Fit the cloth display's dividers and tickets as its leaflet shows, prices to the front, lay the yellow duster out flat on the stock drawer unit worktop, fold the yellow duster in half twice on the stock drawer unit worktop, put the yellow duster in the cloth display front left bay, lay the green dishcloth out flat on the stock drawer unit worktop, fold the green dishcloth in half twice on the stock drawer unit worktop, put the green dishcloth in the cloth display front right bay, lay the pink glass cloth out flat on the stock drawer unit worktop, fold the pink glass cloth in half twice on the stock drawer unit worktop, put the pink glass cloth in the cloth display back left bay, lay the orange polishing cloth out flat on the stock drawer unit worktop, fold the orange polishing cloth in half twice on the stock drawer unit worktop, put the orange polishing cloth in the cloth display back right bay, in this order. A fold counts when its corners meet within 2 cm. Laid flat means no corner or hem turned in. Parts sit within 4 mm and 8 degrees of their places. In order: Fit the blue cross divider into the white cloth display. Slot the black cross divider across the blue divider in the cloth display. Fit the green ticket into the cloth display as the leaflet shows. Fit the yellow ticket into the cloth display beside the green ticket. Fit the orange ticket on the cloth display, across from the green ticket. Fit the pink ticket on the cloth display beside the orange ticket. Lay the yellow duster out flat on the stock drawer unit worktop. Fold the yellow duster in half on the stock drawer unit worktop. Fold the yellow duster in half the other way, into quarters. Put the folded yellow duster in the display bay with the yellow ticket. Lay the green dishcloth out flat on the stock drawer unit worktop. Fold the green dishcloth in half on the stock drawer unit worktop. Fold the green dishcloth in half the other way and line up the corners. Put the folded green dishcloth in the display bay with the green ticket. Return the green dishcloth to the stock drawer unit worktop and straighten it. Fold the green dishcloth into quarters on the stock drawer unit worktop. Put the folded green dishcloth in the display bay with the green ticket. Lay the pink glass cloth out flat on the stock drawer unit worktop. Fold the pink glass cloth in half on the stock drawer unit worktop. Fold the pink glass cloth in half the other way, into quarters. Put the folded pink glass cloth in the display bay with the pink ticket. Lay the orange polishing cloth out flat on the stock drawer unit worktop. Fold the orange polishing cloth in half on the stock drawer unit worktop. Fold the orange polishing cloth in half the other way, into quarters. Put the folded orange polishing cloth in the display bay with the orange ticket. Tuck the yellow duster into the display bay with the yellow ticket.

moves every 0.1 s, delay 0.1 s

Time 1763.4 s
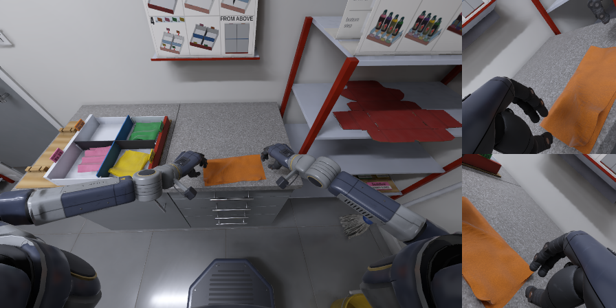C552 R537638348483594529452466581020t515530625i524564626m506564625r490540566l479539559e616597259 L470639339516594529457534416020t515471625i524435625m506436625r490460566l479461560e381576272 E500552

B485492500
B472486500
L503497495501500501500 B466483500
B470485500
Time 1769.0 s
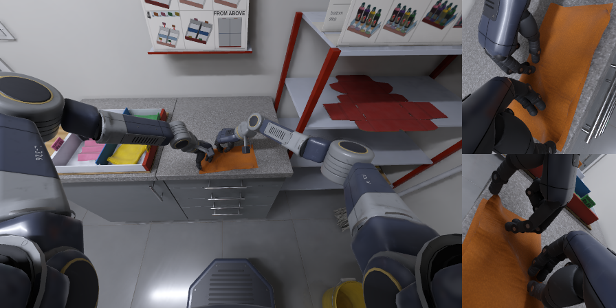C552 R491654375488599513402486516004t515537624i524556625m506557625r490540566l479539559e572587310 L471651354490598482452479415044t515483625i524423625m506423625r490460566l479461560e413545307 E500552

hold
hold
L501499498
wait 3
R500501499
R500503499
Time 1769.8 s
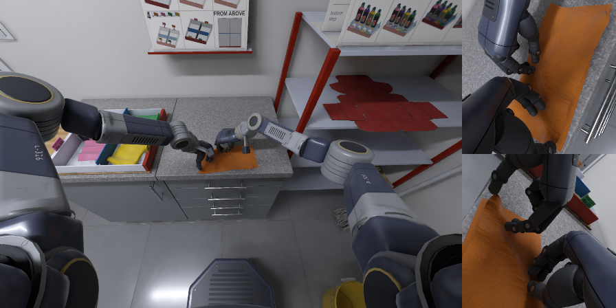C552 R491654375488599513402486516004t515537624i524556625m506557625r490540566l479539559e571587310 L471651354490598482452479415044t515483625i524423625m506423625r490460566l479461560e413545307 E500552

R500503498
R500502498
hold
hold
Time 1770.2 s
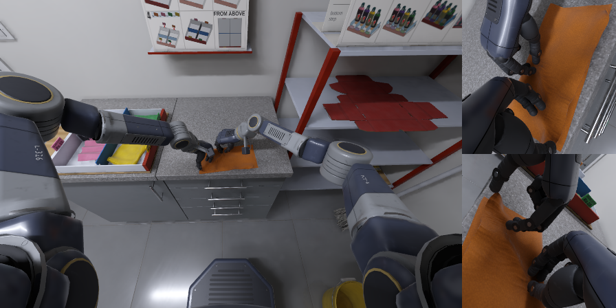C552 R491655375488599513402486516004t515537624i524556625m506557625r490540566l479539559e571588310 L471651354490598482452479415044t515483625i524423625m506423625r490460566l479461560e413545307 E500552

R500501499
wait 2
L500501499
L500504499
L500506498
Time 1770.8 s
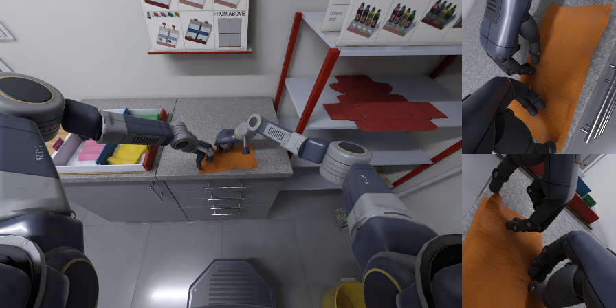C552 R491655376488599513402486516004t515538624i524556625m506557625r490540566l479539559e571588311 L471652354489598482452479415044t515483625i524423625m506423625r490460566l479461560e413546307 E500552

L501506498
Rt500499501 L501504498
L500502498
hold
